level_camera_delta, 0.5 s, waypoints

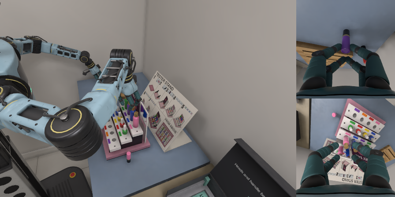R -51 457 549, 10 99 11, -74 0 67, 30, tips 18 -23 131, 19 23 131, -19 23 131, -19 -23 131. L -326 696 1122, 40 90 16, -38 0 92, 15, tips 18 16 130, 19 -15 131, -19 -5 130, -19 5 130. Base. Camera 767, 4 61 79, 100 -7 0

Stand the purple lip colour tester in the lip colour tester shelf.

R500500500500500500499t500500500i500500500m500500500r500500500 L514434467500500500485t500484494i500526487m500521487r500479487 B500500500
